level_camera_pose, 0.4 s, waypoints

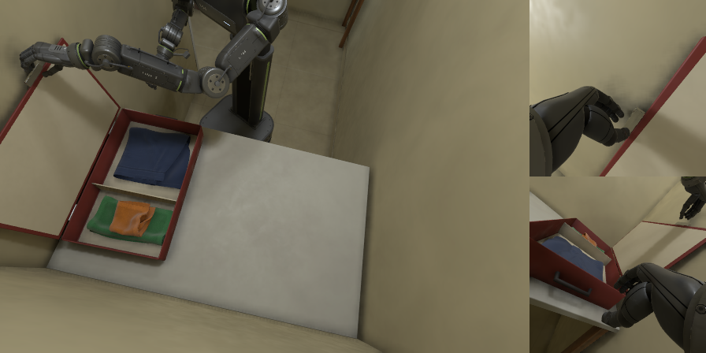R -353 945 754, -20 91 -36, -42 -41 -81, 44, tips 12 11 105, 17 67 106, 3 68 105, -11 68 102, -23 69 92. L -554 630 524, -71 64 -31, 69 71 -13, 18, tips 13 -24 104, 18 -55 105, 4 -55 105, -10 -56 102, -24 -57 92. Base. Camera 1097, 9 93 35, 99 -10 0
R412736438480591464458459419044t500500500i500500500m500500500r500500500l500500500 L362657381429564469569571487018t500500500i500500500m500500500r500500500l500500500 B500500500

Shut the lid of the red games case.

Rr500499500 L359658381
